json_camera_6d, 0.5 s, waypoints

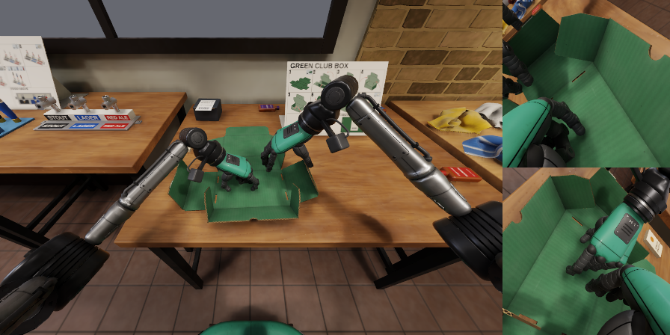R 104 -5 474, 23 58 78, -97 6 23, 96, tips 15 -13 123, 21 103 125, 4 106 125, -13 107 122, -28 104 103. L -35 70 538, 1 70 72, -100 4 -3, 41, tips 13 -10 118, 15 -87 120, 6 -44 75, -10 -40 66, -22 -39 60. Base. Head 0 32. Camera 440, 0 -71 -70
{"right": {"position": [0.104, -0.005, 0.474], "rotation": [-0.086, 0.811, -0.579, -0.970, 0.064, 0.233], "gripper": 0.096, "thumb": [0.015, -0.013, 0.123], "index": [0.021, 0.103, 0.125], "middle": [0.004, 0.106, 0.125], "ring": [-0.013, 0.107, 0.122], "little": [-0.028, 0.104, 0.103]}, "left": {"position": [-0.035, 0.070, 0.538], "rotation": [0.050, 0.716, -0.697, -0.999, 0.044, -0.027], "gripper": 0.041, "thumb": [0.013, -0.010, 0.118], "index": [0.015, -0.087, 0.120], "middle": [0.006, -0.044, 0.075], "ring": [-0.010, -0.040, 0.066], "little": [-0.022, -0.039, 0.060]}, "base": [0.000, 0.000, 0.000], "head": [-0.001, 0.564]}

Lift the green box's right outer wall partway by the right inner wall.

{"right": {"position": [0.096, -0.007, 0.475], "rotation": [-0.081, 0.793, -0.603, -0.976, 0.058, 0.208], "gripper": 0.070, "thumb": [0.015, 0.005, 0.124], "index": [0.021, 0.089, 0.125], "middle": [0.004, 0.091, 0.125], "ring": [-0.013, 0.091, 0.122], "little": [-0.028, 0.089, 0.109]}, "left": {"position": [-0.037, 0.041, 0.516], "rotation": [0.048, 0.704, -0.708, -0.999, 0.033, -0.035], "gripper": 0.023, "thumb": [0.016, -0.021, 0.106], "index": [0.016, -0.072, 0.108], "middle": [0.006, -0.044, 0.074], "ring": [-0.010, -0.041, 0.066], "little": [-0.021, -0.039, 0.060]}, "base": [0.000, 0.000, 0.000], "head": [-0.002, 0.564]}
